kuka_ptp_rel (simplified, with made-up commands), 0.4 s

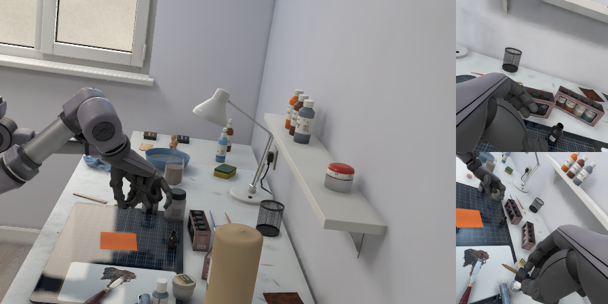R joints 24 7 113 35 -106 -29, 527 -223 277, 1 0 -100, 68 73 1, 9, tips 15 35 124, 22 61 125, 5 56 125, -12 43 56, -28 40 51. L joints 9 3 87 34 -41 28, 597 186 108, 32 -72 -62, -92 -40 -1, 42, tips 15 -18 125, 23 -76 125, 5 -76 125, -11 -40 66, -27 -37 60. Torso joints 700. Base. Camera 585 -1392 767, 12 95 -29, 99 -8 15

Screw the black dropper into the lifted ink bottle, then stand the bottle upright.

R: PTP_REL {A1 5.57, A2 -5.60, A3 1.12, A4 -5.99, A5 -4.42, A6 -15.33}
R: GRIP(0.0)
L: PTP_REL {A1 6.44, A2 -3.53, A3 -14.41, A4 3.56, A5 8.10, A6 -5.02}
L: GRIP(42.3)
